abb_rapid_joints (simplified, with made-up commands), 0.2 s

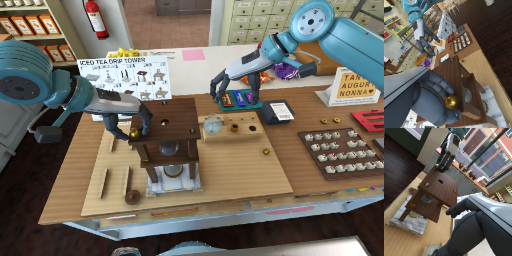R joints 78 49 -63 102 99 -73 -25, 466 -159 1123, 0 1 -100, 26 97 0, 90, tips 15 -7 124, 23 96 127, 7 100 125. L joints 113 53 -109 127 91 -42 9, 388 111 1106, 1 -1 -100, -42 91 -2, 31, tips 15 -24 124, 24 -70 125, 6 -70 125. Torso joints 389. Base. Camera 118 -7 1440, 63 -6 -78, -10 -100 0
T_ROB_R: MoveAbsJ [78.3,48.9,-63.2,101.9,98.6,-72.6,-25.4], v10, fine, tool0;
T_ROB_R: g_MoveTo 90.0;
T_ROB_R: Set_thumb [14.7,-6.8,124.0];
T_ROB_R: Set_index [23.2,96.5,127.0];
T_ROB_R: Set_middle [6.7,99.9,125.0];
T_ROB_L: MoveAbsJ [112.8,53.1,-109.4,126.8,90.8,-42.3,8.7], v10, fine, tool0;
T_ROB_L: g_MoveTo 31.1;
T_ROB_L: Set_thumb [15.0,-24.1,124.4];
T_ROB_L: Set_index [23.8,-70.0,125.2];
T_ROB_L: Set_middle [6.1,-70.4,125.0];
Set_torso [388.9];
Set_base [0.0,0.0,0.0];

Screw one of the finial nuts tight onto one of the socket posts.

T_ROB_R: MoveAbsJ [78.6,48.8,-63.1,101.9,98.7,-72.9,-25.2], v20, fine, tool0;
T_ROB_R: g_MoveTo 90.3;
T_ROB_R: Set_thumb [14.8,-6.3,124.3];
T_ROB_R: Set_index [24.3,100.2,125.1];
T_ROB_R: Set_middle [6.7,99.7,125.0];
T_ROB_L: MoveAbsJ [109.0,52.9,-103.5,134.2,69.5,-52.9,44.2], v150, fine, tool0;
T_ROB_L: g_MoveTo 22.2;
T_ROB_L: Set_thumb [15.0,-28.8,124.4];
T_ROB_L: Set_index [23.8,-65.2,125.2];
T_ROB_L: Set_middle [6.1,-66.6,125.0];
Set_torso [385.4];
Set_base [-0.1,0.0,0.0];
